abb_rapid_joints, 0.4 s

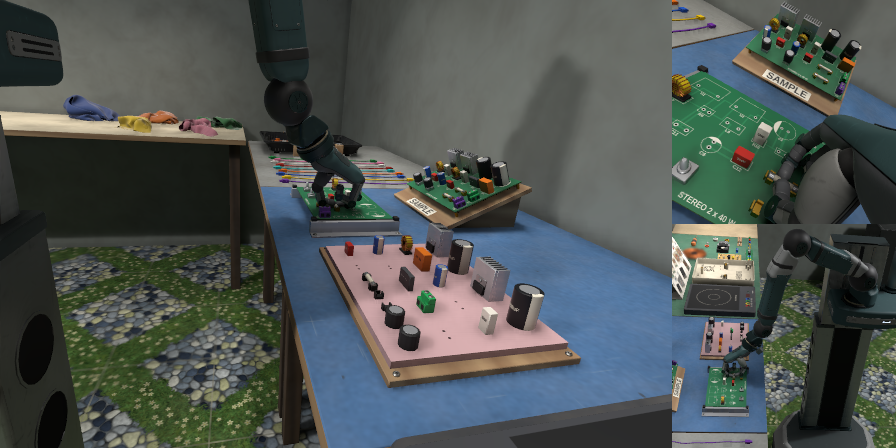R joints 72 56 113 -26 25, 252 -493 822, 26 4 -96, -3 -100 -5, 0, tips 18 38 105, 20 52 107, 6 45 63. Torso joints 725. Base. Camera -446 -318 1044, 92 -23 -33, -22 -97 8
MoveAbsJ [71.8,56.4,112.6,-25.9,25.4], vmax, fine, tool0;
g_MoveTo 0.0;
Set_thumb [18.4,37.6,104.9];
Set_index [20.4,52.2,106.7];
Set_middle [6.4,45.3,62.8];
Set_torso [724.7];
Set_base [0.0,0.0,0.0];

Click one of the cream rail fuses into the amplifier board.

MoveAbsJ [71.7,55.5,113.2,-25.5,25.6], vmax, fine, tool0;
Set_thumb [18.8,43.7,102.0];
Set_index [20.4,46.8,104.0];
Set_middle [6.5,44.6,63.4];
Set_base [-0.1,0.0,0.0];
